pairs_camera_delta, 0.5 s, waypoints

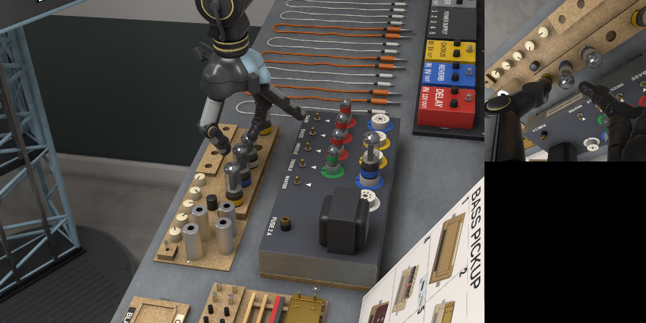R -6 -44 1331, 7 80 59, 79 -40 46, 41, tips 0 -33 176, 30 124 157, 0 31 178, -30 121 160. Camera 867, -7 -80 -59

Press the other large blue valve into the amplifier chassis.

position x=+2 y=+26 z=+19 grip=-12 thumb thumb_x=+0 thumb_y=+8 thumb_z=+0 index index_x=+0 index_y=+0 index_z=+0 middle middle_x=+0 middle_y=-7 middle_z=+0 ring ring_x=+0 ring_y=+4 ring_z=-4
